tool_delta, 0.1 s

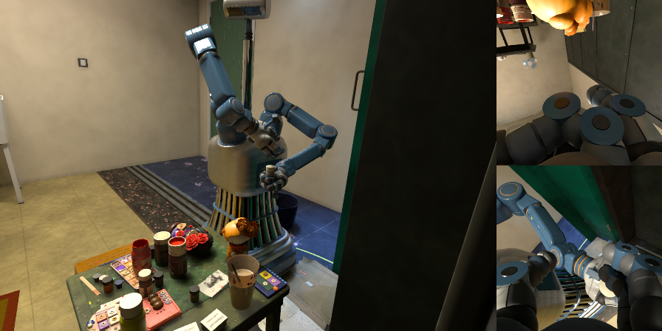R 110 200 936, 75 54 39, 5 54 -84, 49, tips 0 -37 116, 15 35 118, -15 35 118. L 79 345 886, -45 4 -89, 89 -4 -45, 0, tips 0 20 119, 15 12 51, -16 14 76. Camera 1042, 1 29 96, 100 -4 0

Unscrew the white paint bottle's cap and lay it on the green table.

R503499489484486525493t500505500i500496500m500496500 L500500500500500500506t500500500i499484483m498463452
